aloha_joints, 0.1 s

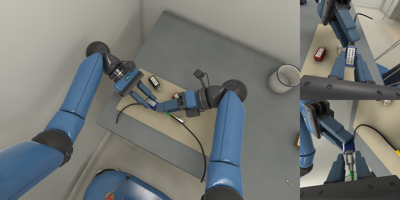R joints -13 30 51 57 -103 158, 482 67 114, -48 73 -49, 32 -37 -87, 26. L joints 13 16 68 61 -108 74, 484 120 103, -16 -89 -42, -98 17 0, 24. Torso joints 762. Base. Camera 268 3 871, 27 14 -95, 48 -88 0
[0.231, 0.286, 1.188, 1.069, -1.890, 1.299, 0.26, -0.231, 0.523, 0.897, 1.000, -1.793, 2.765, 0.28, 0.762, 0.000, 0.000, 0.000]

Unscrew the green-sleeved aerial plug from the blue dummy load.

[0.232, 0.286, 1.189, 1.071, -1.892, 1.299, 0.00, -0.218, 0.543, 0.821, 1.044, -1.789, 2.809, 0.28, 0.762, 0.000, 0.000, 0.000]
